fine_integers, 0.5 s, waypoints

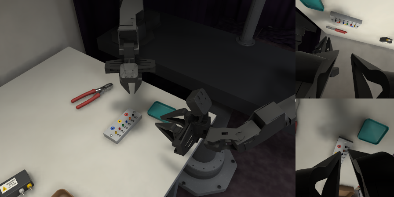R 432 -180 911, 12 8 -99, -61 79 -1, 15. L 507 -18 946, 5 -95 -30, 100 4 3, 27. Camera 846 181 1433, -57 -41 -71, -58 82 -1
43193,-17989,91116,-9714,28430,607,1513,50689,-1808,94631,14063,14262,-9988,2660

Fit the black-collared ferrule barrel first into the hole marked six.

40098,-20346,94951,-9747,28625,528,4046,50686,-1811,94638,13931,14378,-9993,2660
